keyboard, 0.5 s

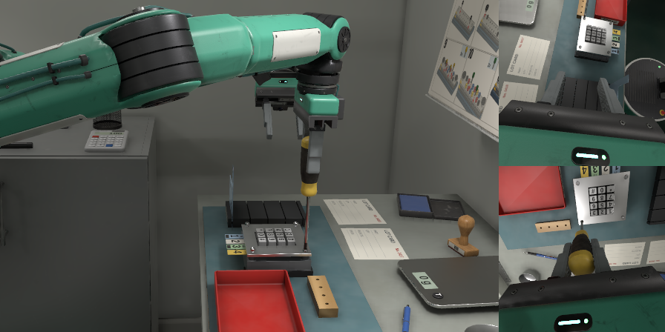R 112 344 1083, -3 100 -1, -15 1 99, 29. L 83 363 1341, 6 71 -70, -100 0 -8, 52. Base. Camera 559, 1 31 95, 100 -3 0

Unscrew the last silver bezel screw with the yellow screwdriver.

R> q63 x10
